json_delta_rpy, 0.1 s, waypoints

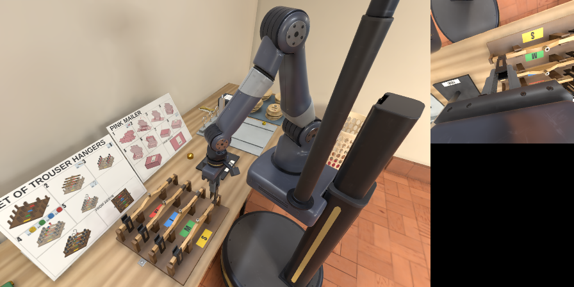R 195 311 166, 0 0 -100, -27 96 0, 23. Base. Camera -172 708 776, 55 -58 -60, -71 -71 4

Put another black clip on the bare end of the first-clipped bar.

{"arm": {"position": {"x": -0.1, "y": 0.0, "z": -1.7}, "rotation": {"roll": 0.0, "pitch": -0.3, "yaw": 0.5}, "grip": 0.00}, "base": {"forward": 0.1, "left": 0.4, "turn_left": 0.0}}
